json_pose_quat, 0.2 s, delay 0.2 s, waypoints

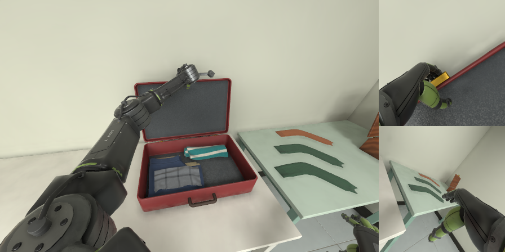R 504 -238 182, 49 2 -87, 87 -1 49, 96, tips 15 -13 123, 22 106 124, 4 107 126, -13 107 122, -28 104 102. L 718 546 471, 43 45 -78, -54 -57 -62, 64, tips 15 -8 124, 21 -87 126, 4 -86 126, -13 -86 121, -28 -89 109. Base. Head 37 34. Camera 94 54 700, 66 50 -57, 61 -80 0
{"right": {"position": [0.504, -0.238, 0.182], "rotation": [0.174, 0.685, 0.683, 0.186], "gripper": 0.096, "thumb": [0.015, -0.013, 0.123], "index": [0.022, 0.106, 0.124], "middle": [0.004, 0.107, 0.126], "ring": [-0.013, 0.107, 0.122], "little": [-0.028, 0.104, 0.102]}, "left": {"position": [0.718, 0.546, 0.471], "rotation": [0.305, -0.877, 0.350, -0.121], "gripper": 0.064, "thumb": [0.015, -0.008, 0.124], "index": [0.021, -0.087, 0.126], "middle": [0.004, -0.086, 0.126], "ring": [-0.013, -0.086, 0.121], "little": [-0.028, -0.089, 0.109]}, "base": [0.000, 0.000, 0.000], "head": [0.651, 0.600]}

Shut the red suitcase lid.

{"right": {"position": [0.504, -0.238, 0.181], "little": [-0.028, 0.105, 0.102]}, "left": {"position": [0.718, 0.546, 0.470], "gripper": 0.063, "index": [0.020, -0.083, 0.126], "ring": [-0.013, -0.085, 0.121], "little": [-0.028, -0.088, 0.110]}, "base": [0.000, 0.000, -0.001]}
